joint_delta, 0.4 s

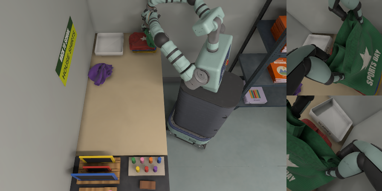R joints 106 63 -87 73 125 -79 30, 638 -247 998, -23 -12 -97, 88 39 -25, 3, tips 11 29 106, 19 42 106, 3 45 107. L joints 131 16 -111 60 135 -63 79, 580 -130 997, -22 -11 -97, -97 12 21, 5, tips 14 -27 105, 18 -45 106, 3 -44 105. Torso joints 187. Base. Camera 34 1000 2129, 24 -46 -86, -89 -45 -1

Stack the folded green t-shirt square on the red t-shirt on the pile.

R477424506397495507463497t505531486i497483491m501489494 L444491509433491498446495t502471488i498517492m501509495 B500500500
